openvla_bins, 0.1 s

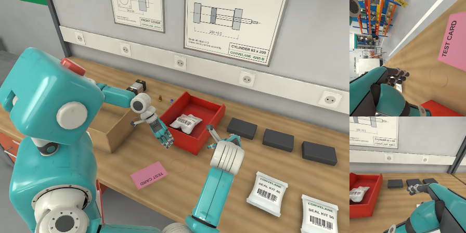R 132 72 671, -33 12 94, 88 -32 35, 63, tips 10 -8 81, 16 69 82, 4 70 83, -6 27 43, -14 26 39. L -40 84 878, 38 52 77, -40 -65 64, 58, tips 10 2 83, 14 -66 83, 2 -66 83, -8 -67 81, -19 -66 69. Camera 777, -1 -75 -66

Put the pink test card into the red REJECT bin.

128 128 128 128 128 128 253 128 128 128 128 128 128 128 128 128 128 128 128 128 128 128 119 144 122 124 136 139 230 128 126 128 128 129 128 128 128 128 128 128 128 128 128 128
